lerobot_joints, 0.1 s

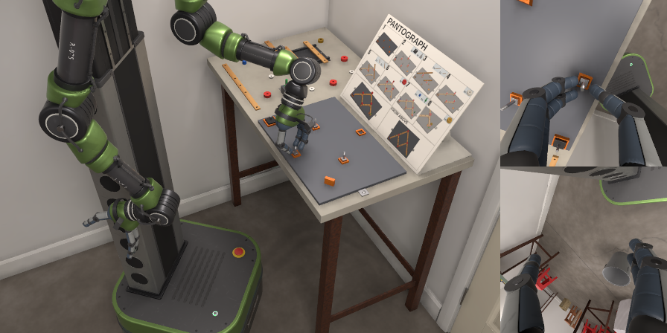R joints -14 -29 63 11 -105 14, -82 -238 718, -52 -11 -85, 85 -6 -52, 126, tips 0 -75 146, 12 74 147, -12 74 147. L joints -9 -12 95 33 -96 62, 356 124 840, 11 3 -99, -57 -82 -9, 16, tips 0 17 146, 12 -16 146, -12 -16 147. Torso joints 779. Base. Camera 608 -1019 1869, -23 69 -69, 96 29 -4
{"right_j1.pos": -14.0, "right_j2.pos": -28.6, "right_j3.pos": 62.9, "right_j4.pos": 11.0, "right_j5.pos": -105.4, "right_j6.pos": 14.1, "right_grip.pos": 100, "right_thumb_x.pos": 0.0, "right_thumb_y.pos": -74.8, "right_thumb_z.pos": 145.6, "right_index_x.pos": 11.5, "right_index_y.pos": 73.6, "right_index_z.pos": 146.7, "right_middle_x.pos": -11.5, "right_middle_y.pos": 73.6, "right_middle_z.pos": 146.7, "left_j1.pos": -8.8, "left_j2.pos": -12.0, "left_j3.pos": 95.1, "left_j4.pos": 32.9, "left_j5.pos": -95.9, "left_j6.pos": 61.7, "left_grip.pos": 13, "left_thumb_x.pos": 0.0, "left_thumb_y.pos": 17.2, "left_thumb_z.pos": 145.6, "left_index_x.pos": 11.5, "left_index_y.pos": -16.2, "left_index_z.pos": 146.5, "left_middle_x.pos": -11.5, "left_middle_y.pos": -15.7, "left_middle_z.pos": 146.7, "t1.pos": 779.0, "forward.pos": 0.0, "left.pos": 0.0, "turn_left.pos": 0.0}

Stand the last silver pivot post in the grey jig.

{"right_j1.pos": -14.0, "right_j2.pos": -28.6, "right_j3.pos": 62.9, "right_j4.pos": 11.0, "right_j5.pos": -105.4, "right_j6.pos": 14.1, "right_grip.pos": 100, "right_thumb_x.pos": 0.0, "right_thumb_y.pos": -74.8, "right_thumb_z.pos": 145.6, "right_index_x.pos": 11.5, "right_index_y.pos": 73.6, "right_index_z.pos": 146.8, "right_middle_x.pos": -11.5, "right_middle_y.pos": 73.6, "right_middle_z.pos": 146.8, "left_j1.pos": -8.6, "left_j2.pos": -12.6, "left_j3.pos": 98.9, "left_j4.pos": 33.1, "left_j5.pos": -98.7, "left_j6.pos": 63.3, "left_grip.pos": 13, "left_thumb_x.pos": 0.0, "left_thumb_y.pos": 17.5, "left_thumb_z.pos": 145.5, "left_index_x.pos": 11.5, "left_index_y.pos": -16.3, "left_index_z.pos": 146.4, "left_middle_x.pos": -11.5, "left_middle_y.pos": -16.0, "left_middle_z.pos": 146.9, "t1.pos": 779.0, "forward.pos": 0.0, "left.pos": 0.1, "turn_left.pos": 0.0}
